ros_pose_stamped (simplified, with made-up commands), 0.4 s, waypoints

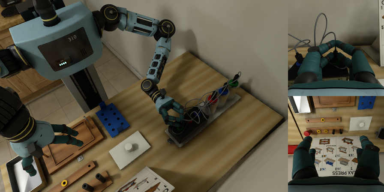R 537 -185 316, 0 0 -100, 0 100 0, 112, tips 19 -66 131, 19 66 131, -19 66 131, -19 -66 131. L 598 224 117, 100 -3 2, -3 -100 -1, 0, tips 19 3 129, 19 -6 130, -19 -12 131, -19 9 130. Base. Camera 834 -44 776, -53 27 -81, 56 82 -9
right_pose: {position: {x: 0.5372, y: -0.1849, z: 0.3165}, orientation: {x: 0.000, y: -1.000, z: 0.000, w: 0.000}}
right_gripper: {position: 0.1117}
right_thumb: {thumb_x: 0.0186, thumb_y: -0.0658, thumb_z: 0.1312}
right_index: {index_x: 0.0186, index_y: 0.0657, index_z: 0.1312}
right_middle: {middle_x: -0.0186, middle_y: 0.0657, middle_z: 0.1312}
right_ring: {ring_x: -0.0186, ring_y: -0.0657, ring_z: 0.1312}
left_pose: {position: {x: 0.5978, y: 0.2244, z: 0.1174}, orientation: {x: 0.700, y: -0.013, z: 0.714, w: 0.008}}
left_gripper: {position: 0.0000}
left_thumb: {thumb_x: 0.0186, thumb_y: 0.0026, thumb_z: 0.1287}
left_index: {index_x: 0.0186, index_y: -0.0059, index_z: 0.1301}
left_middle: {middle_x: -0.0186, middle_y: -0.0119, middle_z: 0.1309}
left_ring: {ring_x: -0.0186, ring_y: 0.0092, ring_z: 0.1303}
base: {forward: 0.0000, left: 0.0000, turn_left: 0.000}

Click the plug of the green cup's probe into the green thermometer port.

right_pose: {position: {x: 0.5385, y: -0.1847, z: 0.3159}, orientation: {x: 0.000, y: -1.000, z: 0.000, w: 0.000}}
left_pose: {position: {x: 0.5983, y: 0.2244, z: 0.1030}, orientation: {x: 0.703, y: -0.013, z: 0.711, w: 0.008}}
left_thumb: {thumb_x: 0.0186, thumb_y: -0.0320, thumb_z: 0.0958}
left_index: {index_x: 0.0186, index_y: 0.0411, index_z: 0.0711}
left_middle: {middle_x: -0.0186, middle_y: 0.0397, middle_z: 0.0711}
left_ring: {ring_x: -0.0186, ring_y: -0.0401, ring_z: 0.0725}
base: {forward: -0.0003, left: 0.0005, turn_left: 0.000}
